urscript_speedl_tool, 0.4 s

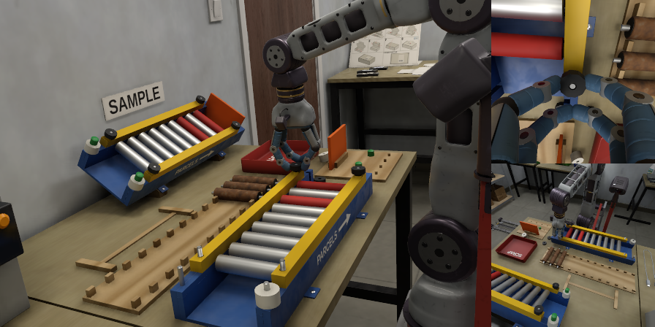R 85 348 1074, 4 100 8, -93 0 38, 21, tips 18 -19 146, 18 19 146, -18 4 141, -18 -6 141. Camera 434, -3 30 95, 99 10 0

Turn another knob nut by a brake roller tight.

speedl(in_tool([0.013, -0.032, -0.001, 0.20, 0.00, 2.13]), a=5)
rq_move(242)
set_thumb([0.000, 0.000, 0.000])
set_index([0.000, 0.000, 0.000])
set_middle([0.000, 0.000, 0.000])
set_ring([0.000, 0.000, 0.000])
